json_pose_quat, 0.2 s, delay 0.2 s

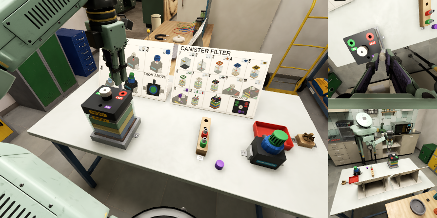R 643 140 311, 0 -1 -100, -58 -82 1, 16. Base. Head 0 44. Camera 238 0 558, 73 0 -69, 0 -100 0
{"arm": {"position": [0.643, 0.140, 0.311], "rotation": [0.004, 0.953, -0.303, 0.001], "gripper": 0.016}, "base": [0.000, 0.000, 0.000], "head": [0.000, 0.759]}

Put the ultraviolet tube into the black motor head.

{"arm": {"position": [0.638, 0.220, 0.291], "rotation": [-0.002, 0.942, -0.337, -0.001], "gripper": 0.000}}
